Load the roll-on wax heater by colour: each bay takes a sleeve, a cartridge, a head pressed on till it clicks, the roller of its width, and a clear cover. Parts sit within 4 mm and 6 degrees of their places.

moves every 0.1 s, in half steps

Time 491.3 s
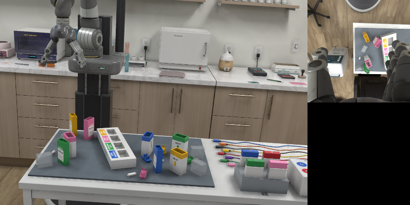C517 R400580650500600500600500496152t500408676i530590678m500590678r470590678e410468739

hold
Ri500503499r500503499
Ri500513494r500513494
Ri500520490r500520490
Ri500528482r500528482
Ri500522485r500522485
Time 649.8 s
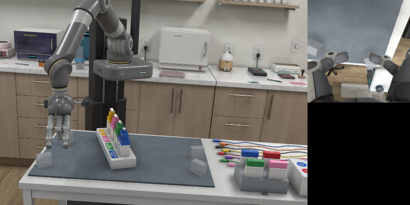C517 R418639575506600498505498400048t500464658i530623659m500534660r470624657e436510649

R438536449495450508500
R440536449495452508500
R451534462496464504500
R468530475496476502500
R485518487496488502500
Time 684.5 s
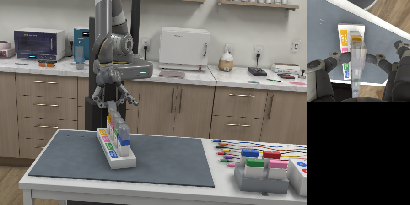C517 R460624634516599500594485531027t500472658i530595676m500523660r470607671e441475691

R508510499502500518500
R508516501503500516500
R502522500501498512500
R500524500
R500520500500500502500
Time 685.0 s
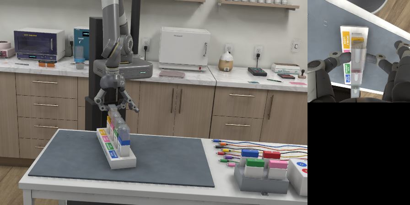C517 R461629634504600502595496532027t500472658i530595676m500523660r470607671e447477685

R500510500
hold
hold
Rt500503499m500494498
R500498500t500501499m500498499
R500496500t500499500m500501500
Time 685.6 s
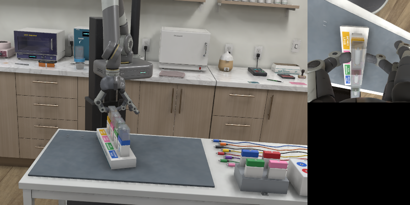C517 R461630634504600502595496532028t500472658i530595676m500523660r470607671e447478684

R500492500t500498500m500502500
R500478500t500497500m500503500
R500458502t500495500m500504500
R500436504t500490503i500514493m500513504r500508494
R500420504t500488509i500517491m500515509r500507495
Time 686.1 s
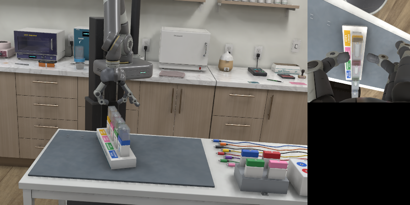C517 R461619634504600501595496532044t500465659i530602673m500532663r470609670e449474693

R500408504i500521488r500513490
R499404506t500495506i500516489r500510492
R501420506i500512490r500507494
R502442504i500506495r500505496
R500470500i500505496r500506495
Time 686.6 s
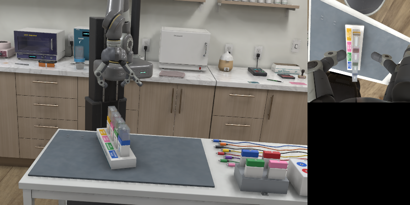C517 R461598636504600501595496532060t500458668i530620661m500541669r470617664e456468712

Rr500505495
R500500500t500499500i500504497r500505496
Ri500503497r500505496
Ri500502498r500505496
Rr500505496
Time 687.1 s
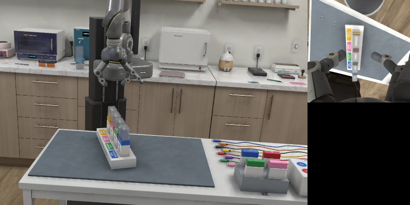C517 R461598636504600501595496532061t500457668i530624657m500541669r470622659e456468713

hold
hold
hold
hold
hold
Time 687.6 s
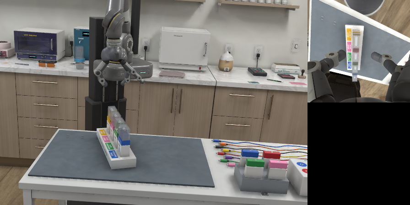C517 R461598636504600502595496532061t500457668i530625657m500541669r470624657e456468713

hold
hold
hold
hold
hold
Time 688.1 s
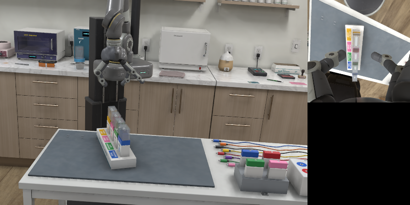C517 R461598636504600502595496532061t500457668i530625657m500541669r470624657e456468713

done
